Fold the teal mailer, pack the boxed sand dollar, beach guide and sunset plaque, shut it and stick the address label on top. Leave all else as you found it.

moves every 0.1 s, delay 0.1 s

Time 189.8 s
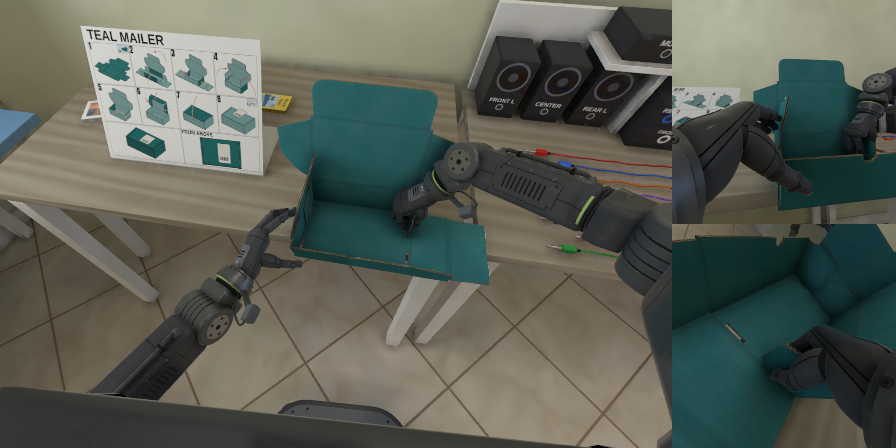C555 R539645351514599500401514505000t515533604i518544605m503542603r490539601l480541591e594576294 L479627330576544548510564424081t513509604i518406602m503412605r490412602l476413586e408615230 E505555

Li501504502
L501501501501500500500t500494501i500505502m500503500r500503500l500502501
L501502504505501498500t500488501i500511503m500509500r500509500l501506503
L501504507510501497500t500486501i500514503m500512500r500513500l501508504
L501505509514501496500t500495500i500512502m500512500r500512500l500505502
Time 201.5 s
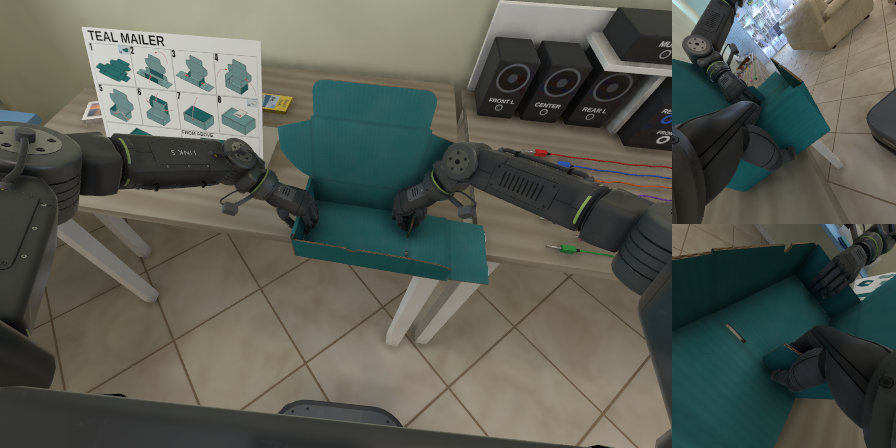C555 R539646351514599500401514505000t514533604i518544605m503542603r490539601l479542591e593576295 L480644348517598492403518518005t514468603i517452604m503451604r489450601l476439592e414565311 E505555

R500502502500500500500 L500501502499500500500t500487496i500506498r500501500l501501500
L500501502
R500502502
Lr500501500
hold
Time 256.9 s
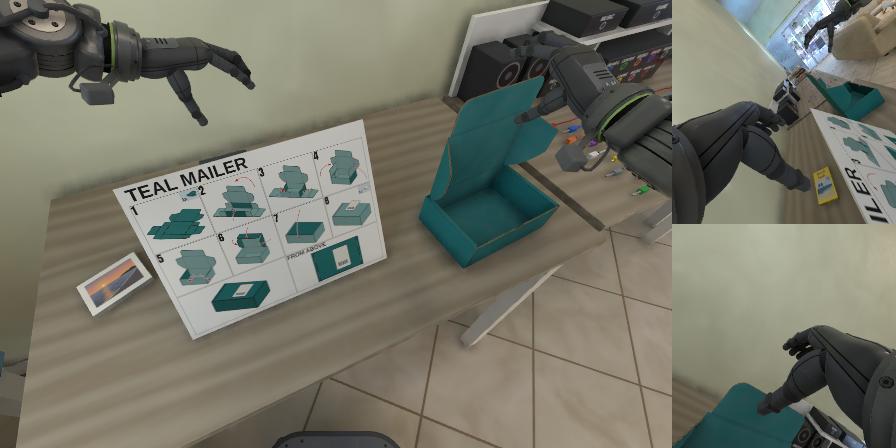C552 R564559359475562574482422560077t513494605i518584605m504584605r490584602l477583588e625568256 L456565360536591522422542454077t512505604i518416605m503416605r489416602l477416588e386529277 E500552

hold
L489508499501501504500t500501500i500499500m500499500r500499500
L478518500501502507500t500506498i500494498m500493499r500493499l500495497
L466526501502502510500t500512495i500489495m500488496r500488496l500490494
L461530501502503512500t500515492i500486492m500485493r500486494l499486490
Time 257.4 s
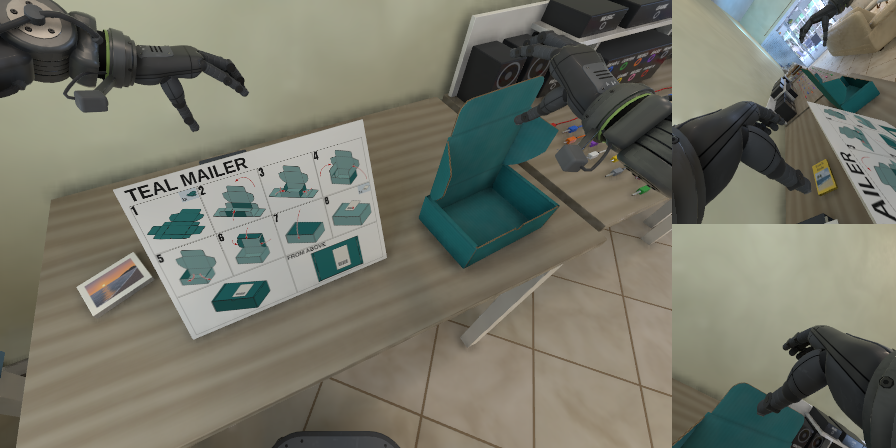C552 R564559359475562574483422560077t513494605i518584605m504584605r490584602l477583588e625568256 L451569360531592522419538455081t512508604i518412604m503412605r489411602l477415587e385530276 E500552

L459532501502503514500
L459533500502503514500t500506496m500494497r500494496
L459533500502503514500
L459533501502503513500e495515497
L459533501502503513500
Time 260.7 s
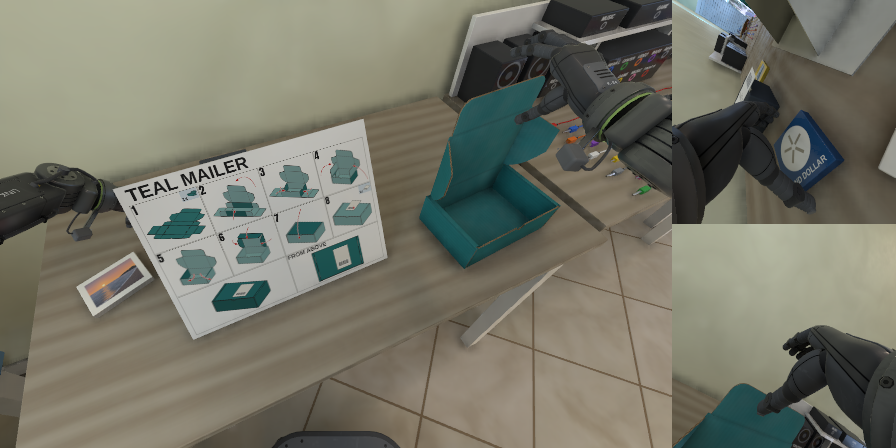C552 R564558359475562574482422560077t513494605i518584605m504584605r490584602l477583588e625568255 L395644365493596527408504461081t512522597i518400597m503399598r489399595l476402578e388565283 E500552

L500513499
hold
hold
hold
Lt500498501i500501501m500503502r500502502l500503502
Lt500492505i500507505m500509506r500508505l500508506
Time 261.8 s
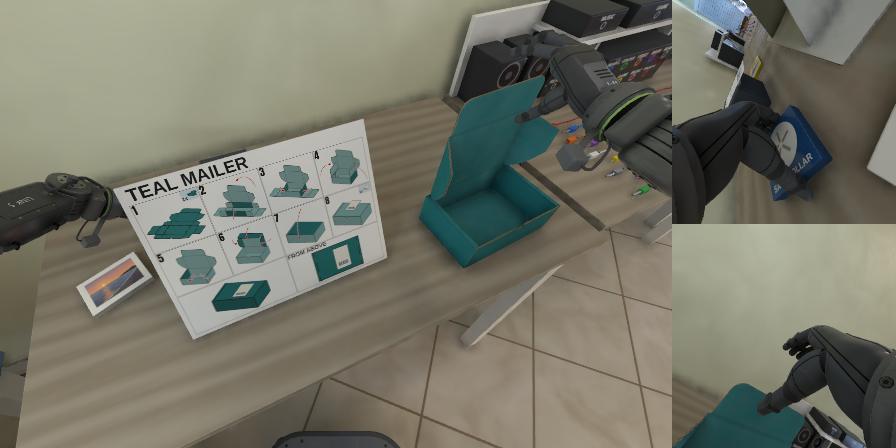C552 R564558359475562574482422560077t513494605i518584605m504584605r490584602l477583588e625568256 L395648366492596527408503461081t512514602i518413604m503415605r489414602l477416588e390569285 E500552

Lt501488504i500499500m500501500r501500500
Lt500480505i499507502m500503501r500501500
Lt500475505i499512503m500506501r500502500
Lt500478504m500508501r500504501
Lr500505501
L501499499
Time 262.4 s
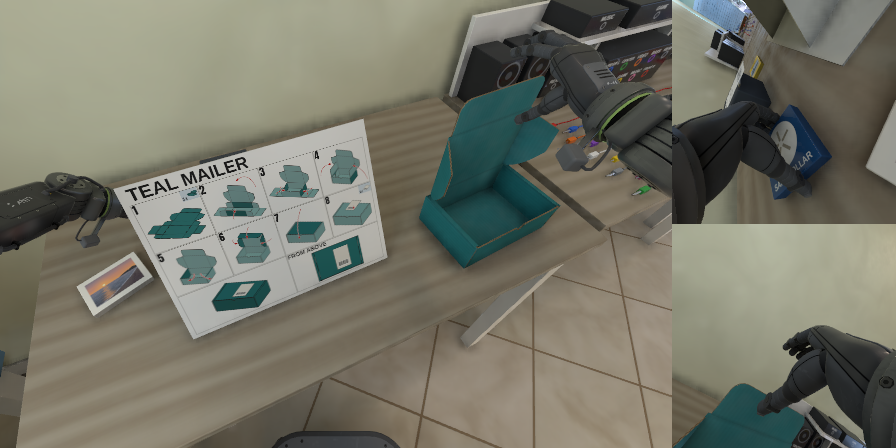C552 R564558359475562574482422560077t513494605i518584605m504584605r490584602l477583588e625568256 L395648366492596527408503461081t512510603i517412604m503414605r489413602l477416588e390569285 E500552

L501498499
L500496499
L500488499
L500479499
L500473499
L500474499
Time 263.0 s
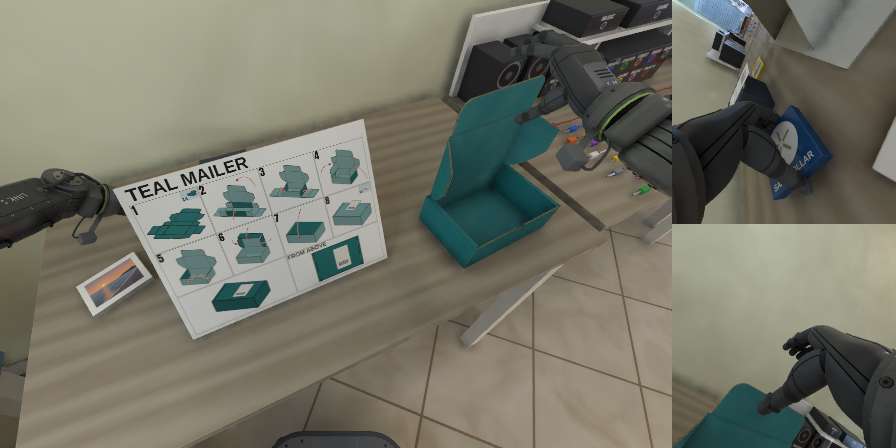C552 R564558359475562574482422560077t513494605i518584605m504584605r490584602l477583588e625568255 L395645365492596527408503461081t513509604i517412604m503414606r489414602l477416588e389567284 E500552

L501482499t498480503i501510502m501509500r501505501
L500491499
hold
hold
hold
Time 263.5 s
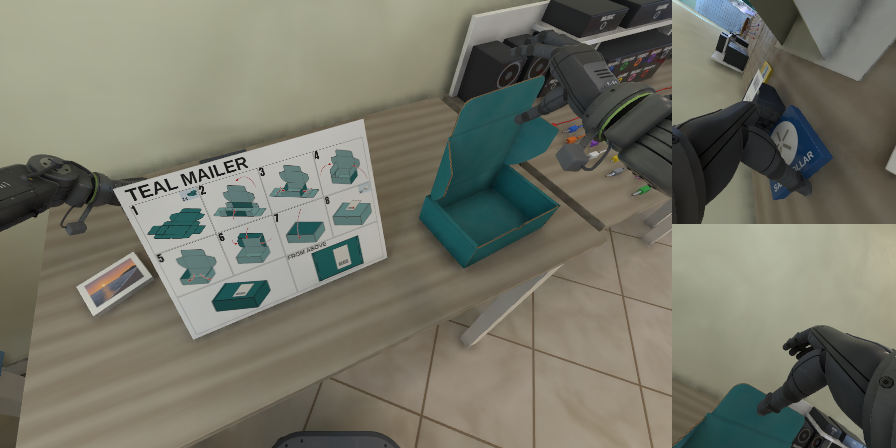C552 R564558359475562574482422560077t513494605i518584605m504584605r490584602l477583588e625568256 L395638365492596527408503461081t512509604i518413604m503414605r490414602l477416588e387562282 E500552

L501498498
R500495498e499496501 L501494498e502493503
R500487498e499488501 L500486499e502486503
R500478499e500479501 L500477499e502478503
R501471499e500474502 L500471499e501474501
R501467499e500472502 L501468499e500471501
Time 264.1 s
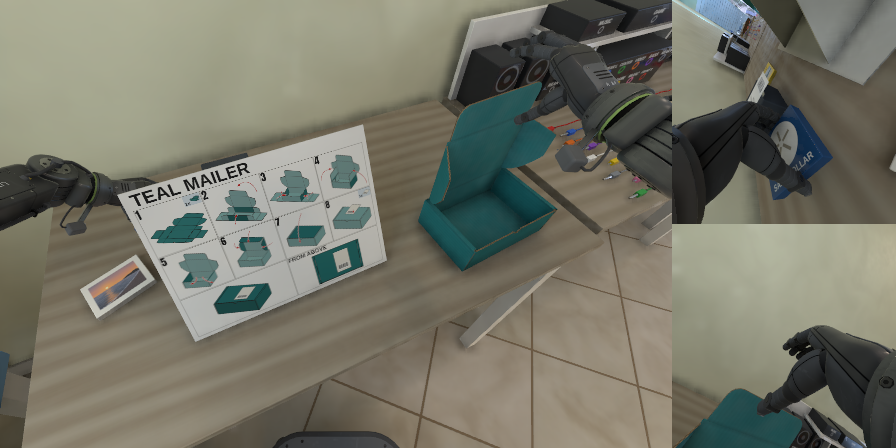C552 R564558359475562574482422560077t513494605i518584605m504584605r490584602l477583588e625568255 L395638365492596527408504461081t512509604i518413604m504414605r490414602l477416588e387562282 E500552

R500469498e500473502 L501469499e500472501
R500473498e499476502 L501472499e501475501
R500475498e499477501 L500474498e501476502
R501479499e499478500 L500478498e503478503
R500486499e499483500 L500485499t498481503i500508502r500506501e503484503
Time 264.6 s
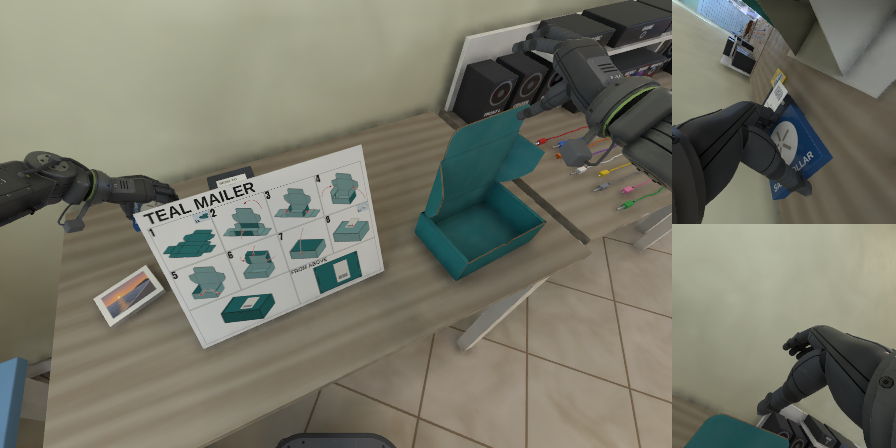C552 R564557359475562574482422560077t513494605i518584605m504584605r490584602l477583588e625567256 L395636365492596527408503461081t512509604i518413604m504414605r490414602l477416588e386561282 E500552

Re500492500
hold
L500499499
R501499498
hold
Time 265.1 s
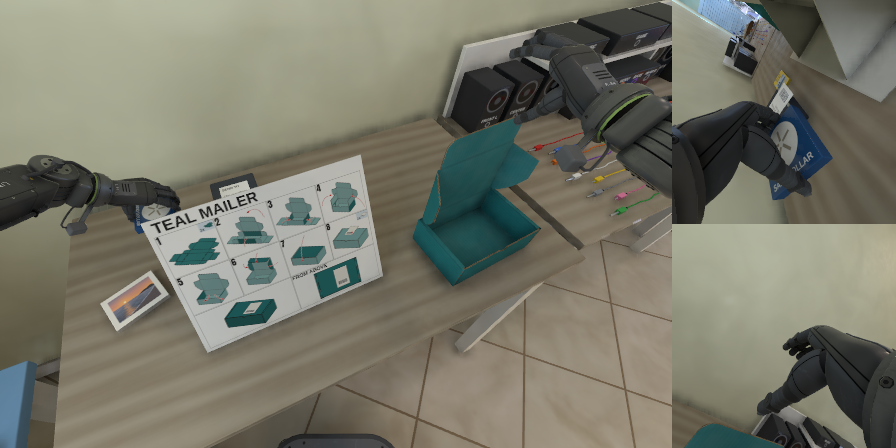C552 R564559359475562574482422560077t513494605i518584605m504584605r490584602l477583588e625568256 L395638365492596527408504461081t512509604i518413604m504414605r490414602l477416588e387562282 E500552

hold
L503489502500498497500
L508476507500495493500
L513459513501492489500
L517447516501489486500
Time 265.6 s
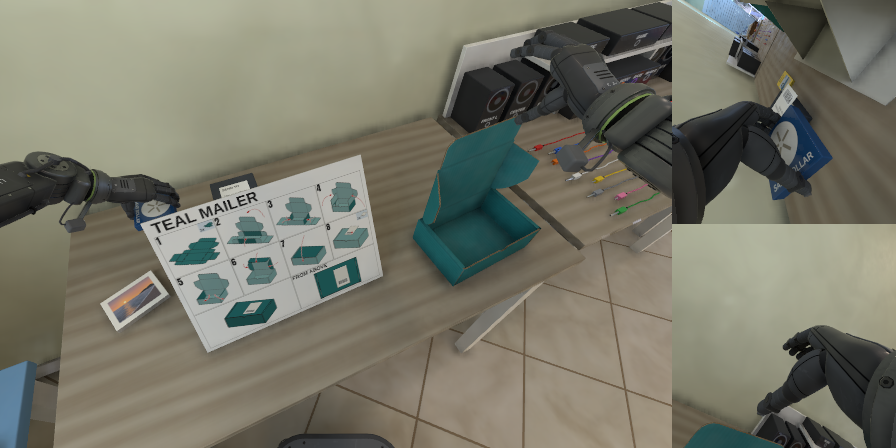C552 R564558359475562574482422560077t513494605i518584605m504584605r490584602l477583588e625568255 L396635366495596526409507459081t512509604i518413604m504414605r490414602l477416588e386561282 E500552

L518441518500487484500
L519440518500487483500
L522442517501488483500t499482503m500508500
L527445516502489483500
L534449513502490484500
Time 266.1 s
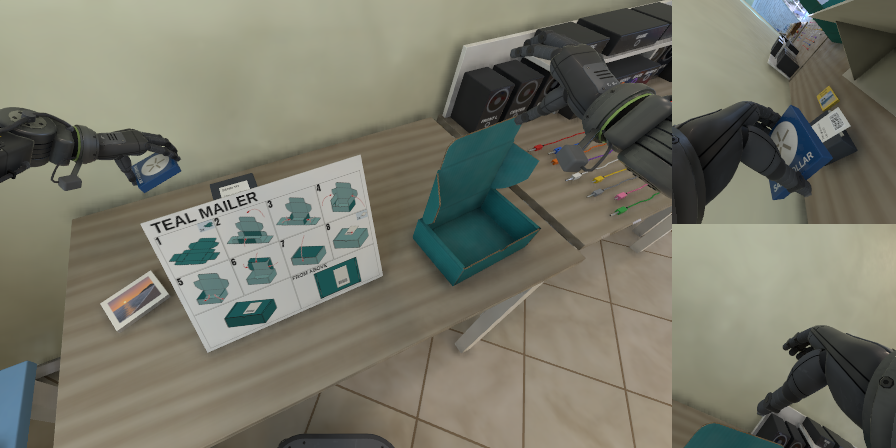C552 R564558359475562574482422560077t513494605i518584605m504584605r490584602l477583588e625568255 L405610375513595528423527443081t512509603i518413604m503414605r490414602l477416588e385553281 E500552

L540453509503492485500
L547460505504494486500
L553468501505496487500
L557476498505498489500
L560481495506500490500
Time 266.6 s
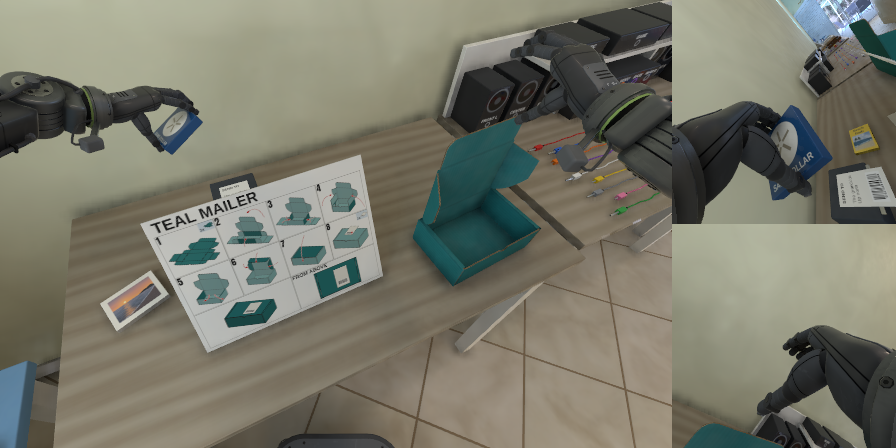C552 R564558359475562574482422560077t513494605i518584605m504584605r490584602l477583588e625568255 L424590380530589535438546436081t512509603i518413604m503414605r489414602l477416588e384547279 E500552

L561487492506501492500
L562491490506501494500
L562493487505501496500
L562494485504499497500
L563496482503497499500t500482503
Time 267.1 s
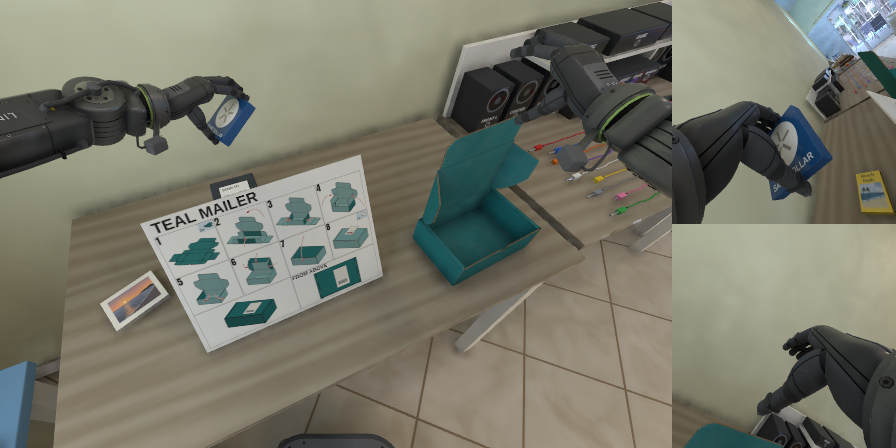C552 R564558359475562574482422560077t513494605i518584605m504584605r490584602l477583588e625568255 L452585378539582542444558441081t512509603i518413604m503414605r489414602l477416588e386546282 E500552

L563498479501495502500
L562499475499492505500e537455525
L559501473497489508500e547448525
L555503471495486511500e554453524
L550504470494484513500e556464523
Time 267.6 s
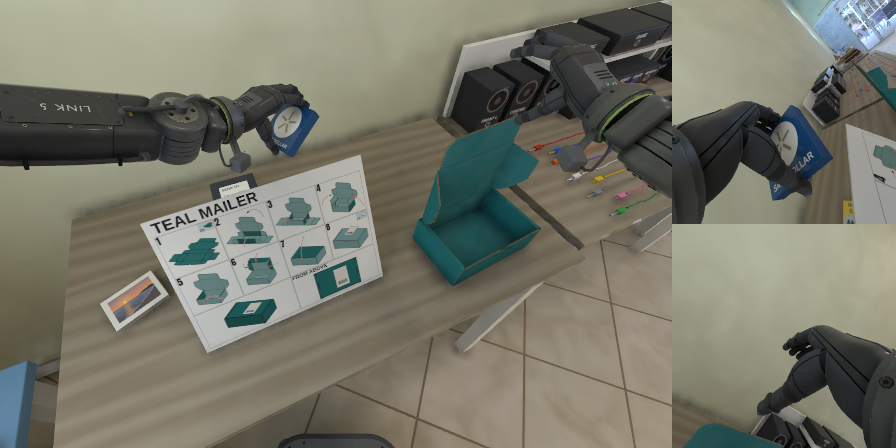C552 R564558359475562574482422560077t513494605i518584605m504584605r490584602l477583588e625568255 L480584369533582546448556436081t512509603i518413604m503414605r489414602l477416588e399531292 E500552

L545505470493484514500e557475521
L542506470492484514500
L541507471492484514500
L541506471493484513500e567486512
L539505473493485513500e560501512
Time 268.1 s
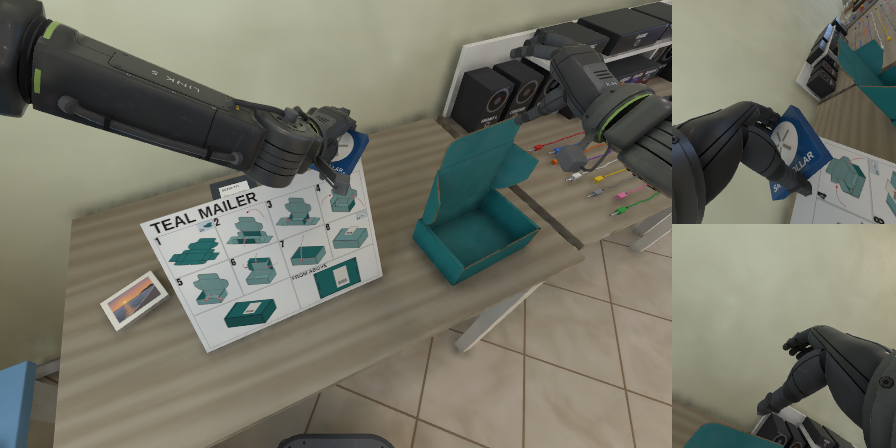C552 R564559359475562574483422560077t513494605i518584605m504584605r490584602l477583588e625568255 L500587356504591541456539419081t512509603i518413604m503414605r489414602l477416588e425517301 E500552

L535505475493486512500e554507510
L525504480495490509500e542505505
L513502488497494504500
L503500495499498501500
Lt499483503r500506501
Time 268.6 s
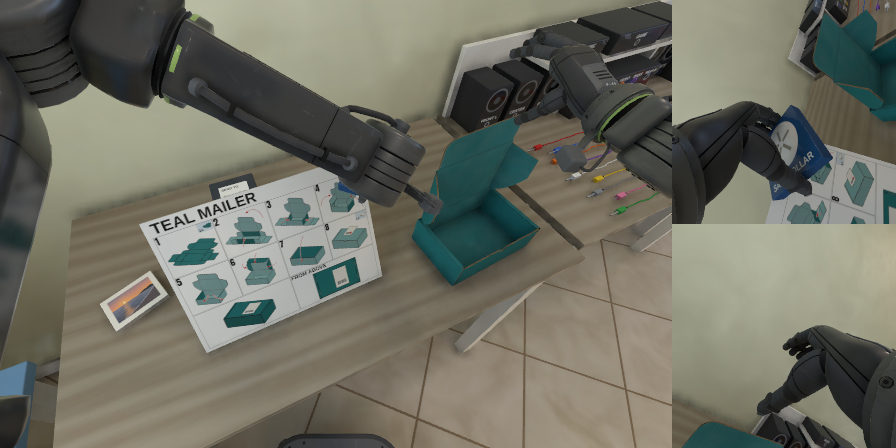C552 R563559359475562574483422560077t513494605i518584605m504584605r490584602l477583588e624568256 L513589347482593531468524408081t513509603i518413604m503414605r489414602l477416588e447517305 E500552

hold
hold
hold
hold
hold
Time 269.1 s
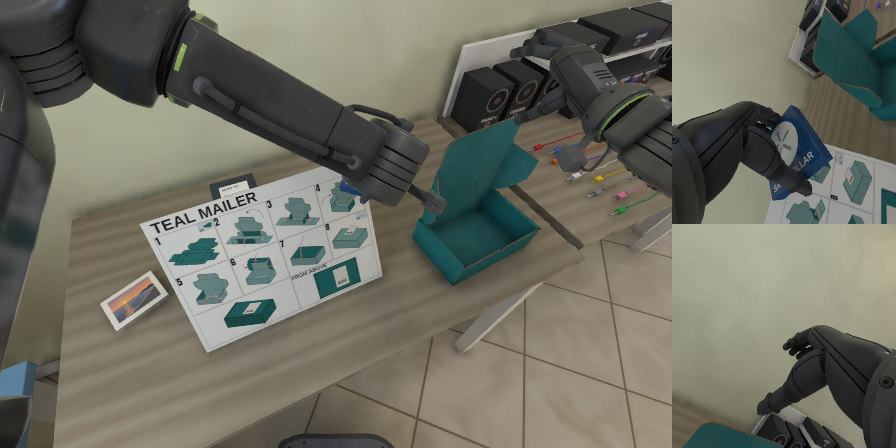C552 R564559359475562574483422560077t513494605i518584605m504584605r490584602l477583588e625568255 L514589347482593531468524408081t512509603i518413604m503414605r489414602l477416588e447517305 E500552

L498500499
hold
hold
hold
B500500499
B503501492
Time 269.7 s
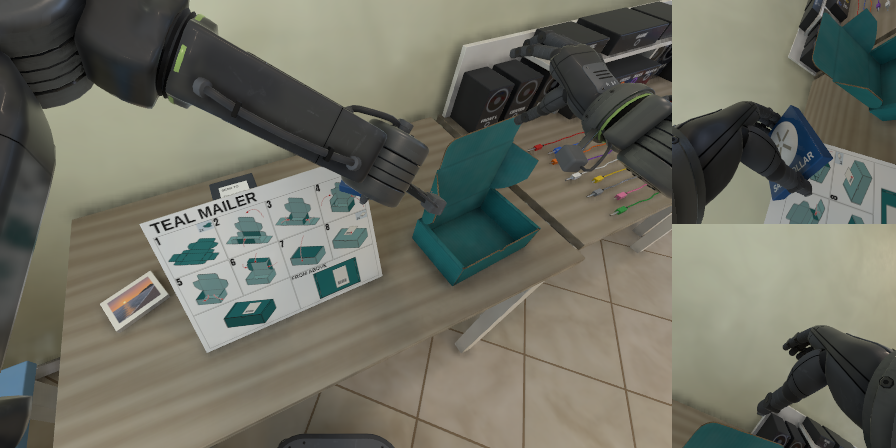C552 R564559359475562574483422560077t513494605i518584605m504584605r490584602l477583588e625568255 L514590347482593531468524408081t512509603i518413604m503415605r489414602l477416588e447518305 E500552

B509502480
B516503467
L499500501 B521504455
B526504445
B530505436
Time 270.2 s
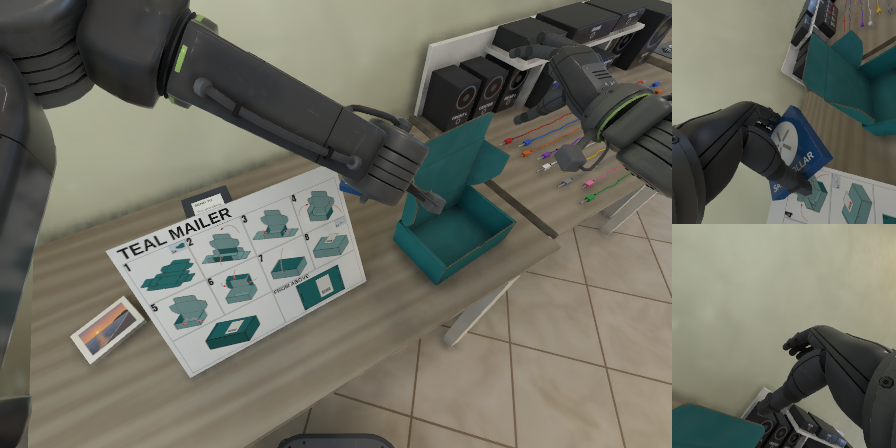C552 R564559359475562574482422560077t513494605i518584605m504584605r490584602l477583588e624568257 L514590347482593531468524408081t512509603i518413604m503415605r489414602l477416588e446518303 E500552

B532505430
R499499498 B533505426
B534505425
B534505426
B532505430
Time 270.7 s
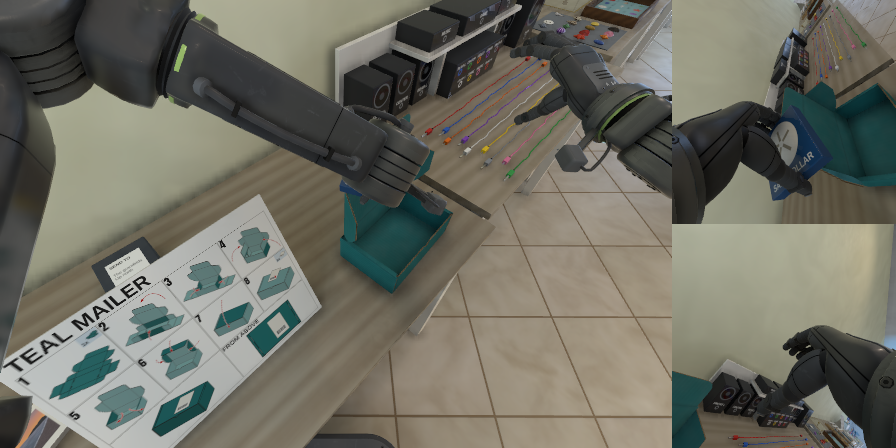C552 R564559359475562574483422560077t513494605i518584605m504584605r490584602l477583588e624568257 L514590347482593531468524408081t512509603i518413604m503415605r489414602l477416588e445518302 E500552

Lt498484503r500507502 B529505436
B526505445
B521504455
Lr500505501 B515503467
B509502479
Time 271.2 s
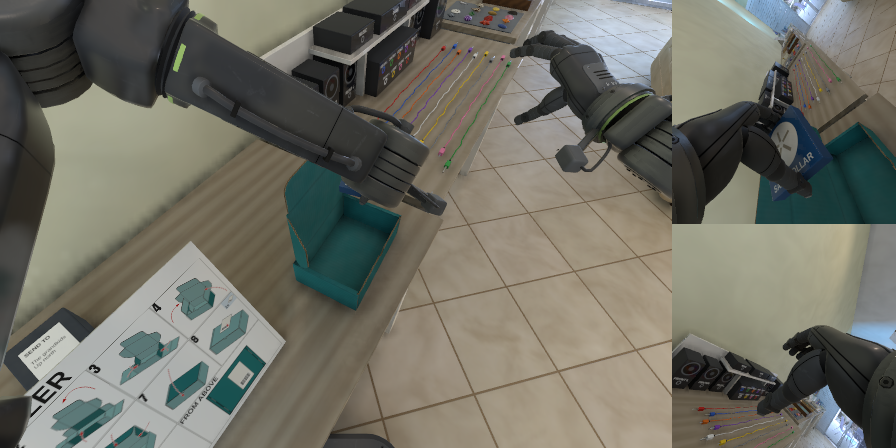C552 R564559358474562574483422560077t513494605i518584605m504584605r490584602l477583588e624568255 L514590346482593531468524408081t512510603i518414604m503415605r489415603l477416588e446517302 E500552

hold
hold
hold
hold
hold
